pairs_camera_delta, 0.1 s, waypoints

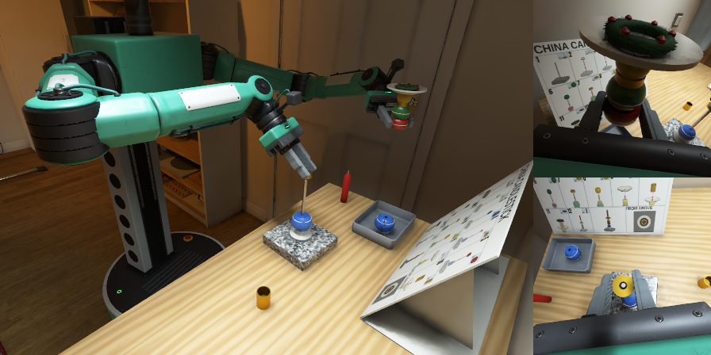R 93 -17 708, 59 80 4, -50 40 -77, 28. L 342 -142 794, 5 72 -69, -100 1 -7, 45. Base. Camera 541, 2 -88 -48

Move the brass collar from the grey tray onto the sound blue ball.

R: position x=+0 y=+2 z=+1 rotation rx=+0.0 ry=+0.3 rz=+0.2 grip=-28 | L: position x=+0 y=-1 z=+0 rotation rx=-0.1 ry=+0.0 rz=+0.0 grip=-10 | base forward=+0 left=+1 turn_left=+0.0
